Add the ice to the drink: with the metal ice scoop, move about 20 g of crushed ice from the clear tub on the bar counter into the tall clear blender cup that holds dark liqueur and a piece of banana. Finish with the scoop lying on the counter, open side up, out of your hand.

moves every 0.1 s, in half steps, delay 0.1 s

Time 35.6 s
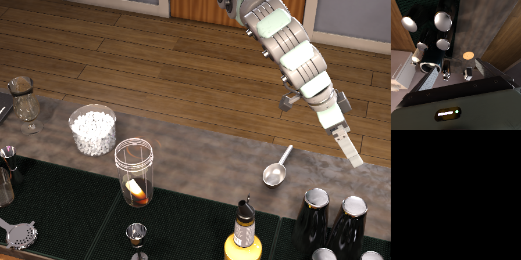C544 R592758500552585492495512599110e532695556

hold
B498497500
B492490501
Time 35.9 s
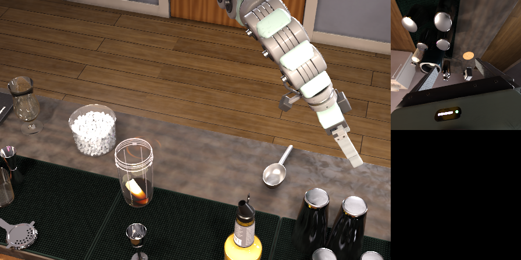C544 R592758500552585492495512599110e532695556

B485481503
B477471504
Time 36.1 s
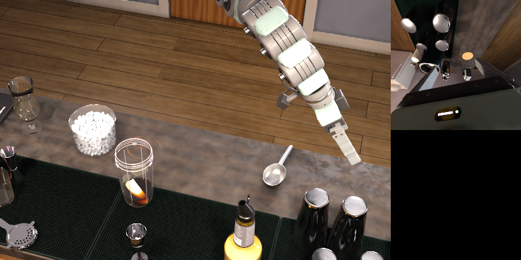C544 R590758503552585492495512599110e530695558

B471463505
B466457506
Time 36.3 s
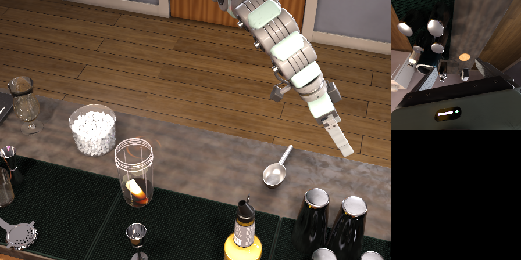C544 R586758510552585492494512599110e527695564

B463453507
B462451507
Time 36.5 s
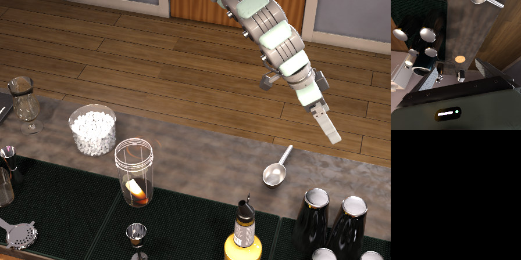C544 R581758521552585493493512599110e521695574

B462451507
B462452506
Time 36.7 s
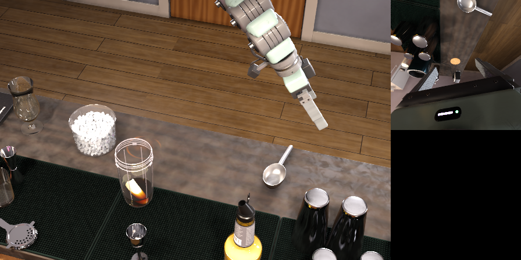C544 R574758533552585494492512599110e515695585

B465455506
B470461505
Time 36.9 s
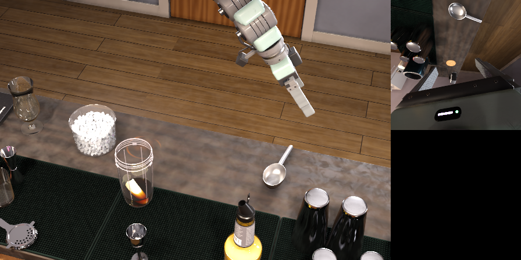C544 R568758544552585494491512599110e508695596

B475469505
B481477504
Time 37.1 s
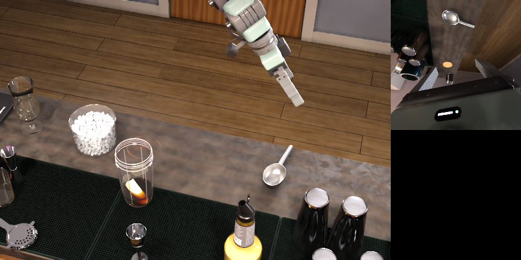C544 R563758553552585494491512599110e502695605

B489486502
B496494500
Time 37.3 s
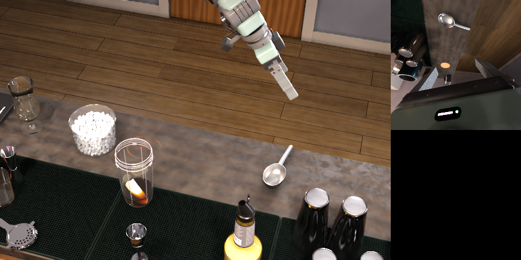C544 R561758558552585495490512599110e498695611

hold
hold
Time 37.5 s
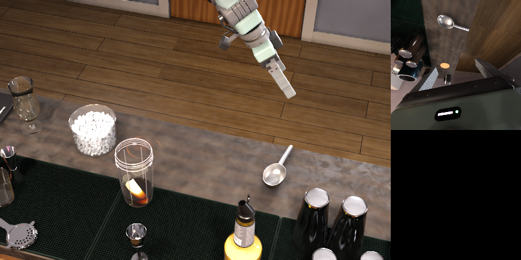C544 R560758559552585495490512599110e497695612

hold
hold
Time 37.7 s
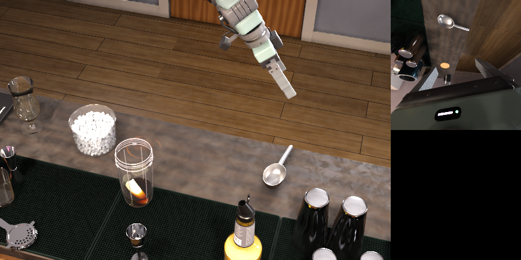C544 R560758558552585495490512599110e497695612

R500500500488480501495
R500500500472456504490
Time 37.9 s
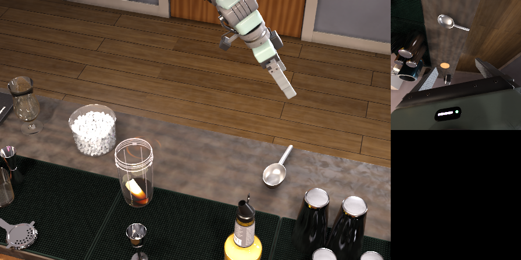C544 R560758558552585495489513598110e497695612

R500502500460434505500
R500500500452422505488
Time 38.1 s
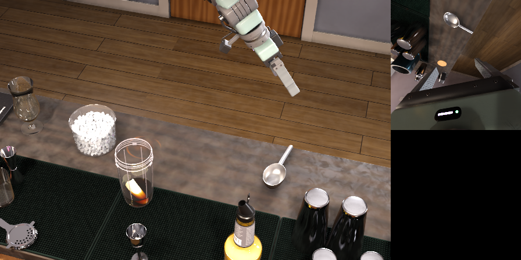C544 R560758558552585494470525592103e497697612

R500500500448416506500
R500502500448414508495
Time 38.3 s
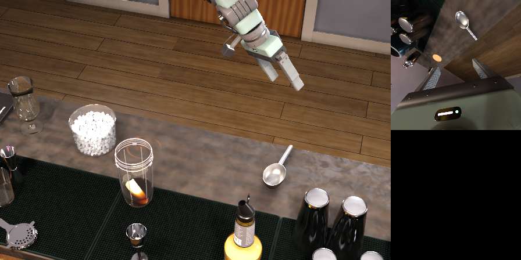C544 R560758558553585494444540573096e498700612

R500500500448414508500
R500500498448416506495
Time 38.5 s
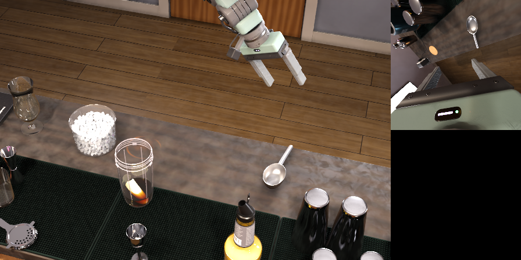C544 R560758558552585494424549543091e499702612

R500502502448414506500
R500500500448414508495
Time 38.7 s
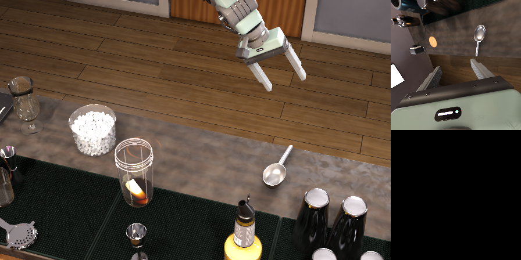C544 R560758558553585494416553509086e499704612

R502500500448414508500
R502500500448414508496
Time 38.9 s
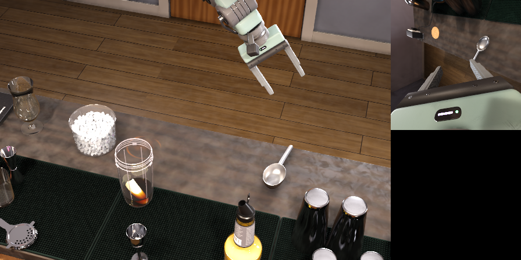C544 R560758558552585495417549472081e500705612

R500500500448414508500e502498500
R498500498448416506495
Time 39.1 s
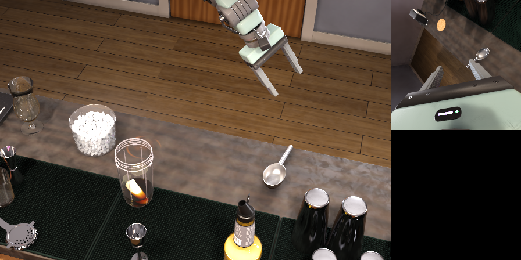C544 R560758558552585495431539439077e501706612

R498500500448416506500
R500500500448416506495e498496504
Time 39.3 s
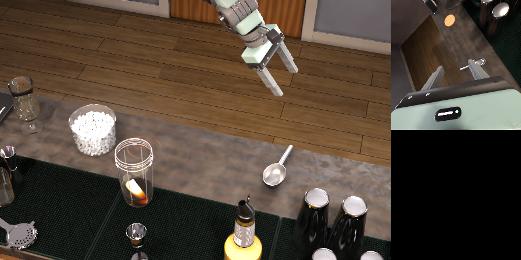C544 R560758558552585495453524415072e500706611

R502502500456428505500e490476501
R498502498464444506495
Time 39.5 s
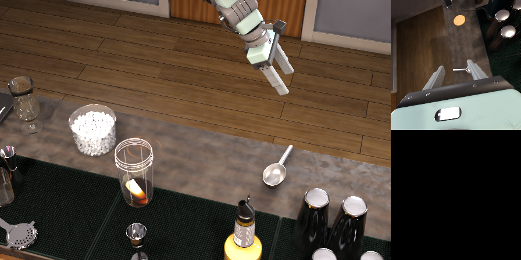C544 R560758558552585495481506402067e500706612

R500510500474466508500
R504524500483484509495
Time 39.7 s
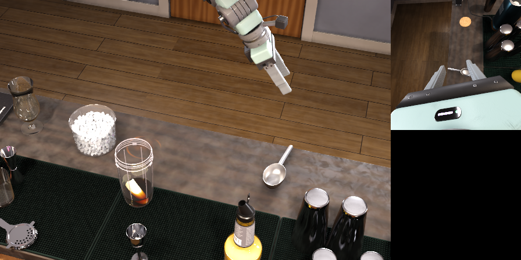C544 R560758558552585494498494400062e499703612

R502532498485494509500
R504534498483494509500
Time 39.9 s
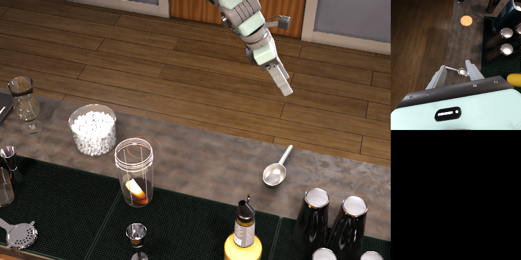C544 R561761558549587491503488401057e501704613

R504534500483492511500e526534526
R508526493483492511495e548558529
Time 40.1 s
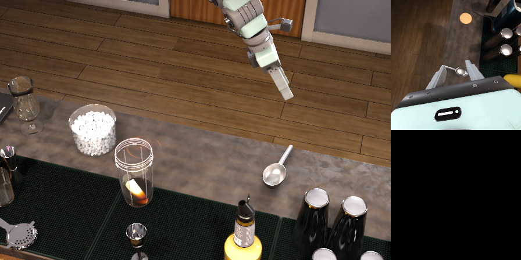C544 R561765558546588487506482402057e501705616

R508524495484494507500e560570526
R500528498488494507500e562564524
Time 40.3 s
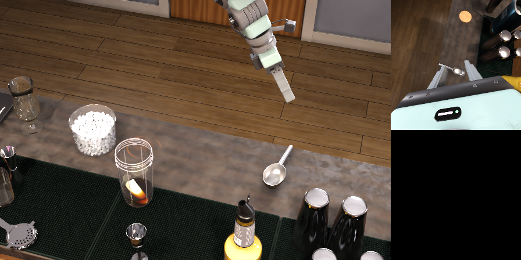C544 R562767557544588483510477403052e506711618

R502530500491494509500e564552524
R502532502489494511496e560540524
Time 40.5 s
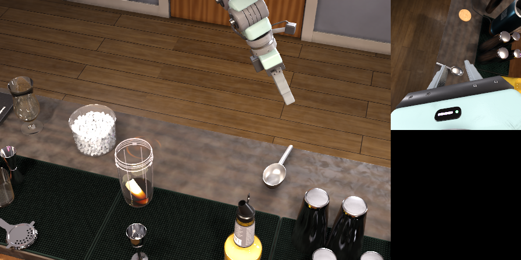C544 R562770557542589481513473405052e512718621

R504538500485490513500e568542533
R504552504481482515495e581554539
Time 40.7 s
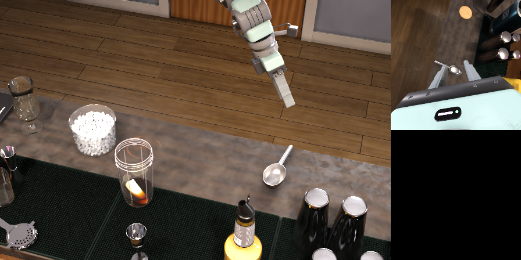C544 R562774557539589477516469406048e518722624

R506560506477478520500e589558542
R503564508477478522495e583560540
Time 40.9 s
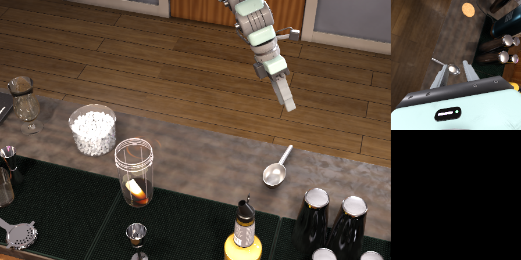C544 R562779557537589473525463411043e526727628

R505564510479476521500e571564535
R505562512481474519495
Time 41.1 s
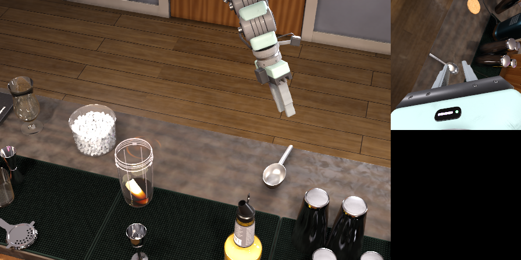C544 R563785558533589469535458416038e534733632

R505560514481472519500
R505560514483470519495
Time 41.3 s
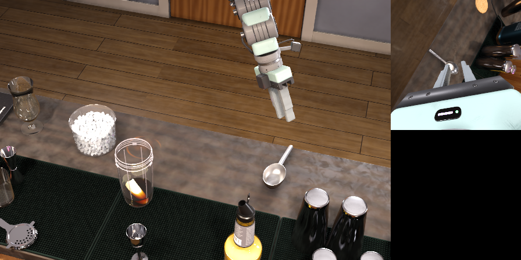C544 R563792560530589467546456423033e539740636

R505560518485470519500
R503558518485470517500
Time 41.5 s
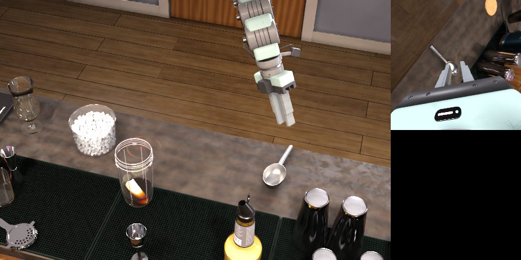C544 R564798561528589465557455432028e542744640

R505560520485470517500
R502562522487468517500
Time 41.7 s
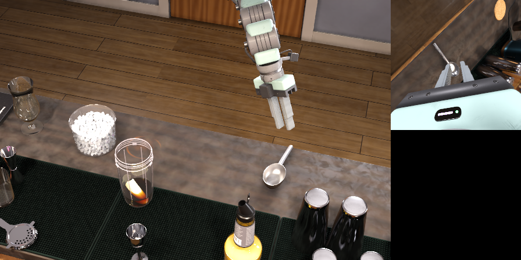C544 R564804563527589463567455441028e544749643

R504558524489468515500
R502554524489470515500
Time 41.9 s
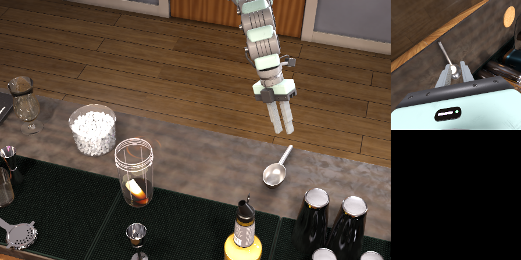C544 R564811566526589463576457452028e546753647

R502546522491476513500
R501532514495482508500
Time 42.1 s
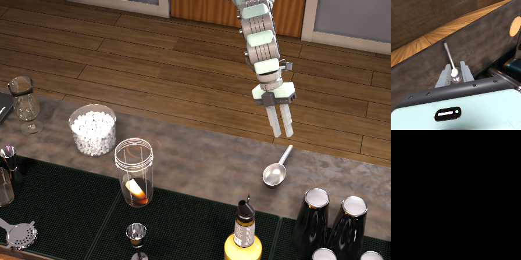C544 R564817568526589462583460462028e546757650

R500514506496490504500
hold
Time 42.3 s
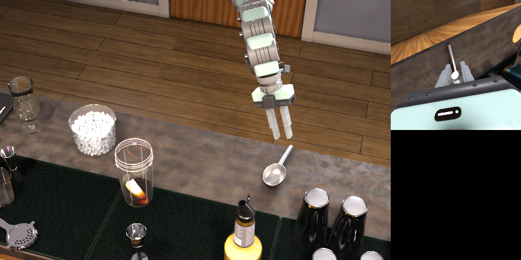C544 R564819569526589462586461467028e546760652

R500502502500500500500
hold
